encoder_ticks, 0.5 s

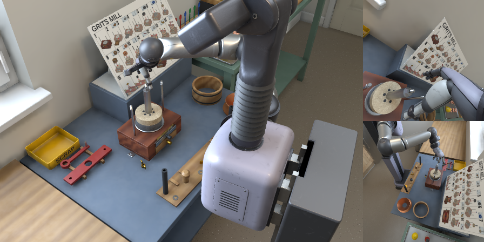R joints 94 75 89 111 54 88 -106, 496 -342 1046, -5 -8 -100, 76 -64 2, 81, tips 12 -10 103, 20 90 104, 5 89 105, -8 34 55. Torso joints 827. Base. Camera -55 506 1795, 32 -65 -69, -90 -44 -1
3121,2900,3063,3312,2664,3052,844,81,12,-10,103,20,90,104,5,89,105,-8,34,55,827,0,0,2048

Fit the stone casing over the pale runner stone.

3100,2945,3050,3346,2598,3037,896,58,12,7,104,20,75,106,5,77,105,-8,34,55,826,0,0,2048
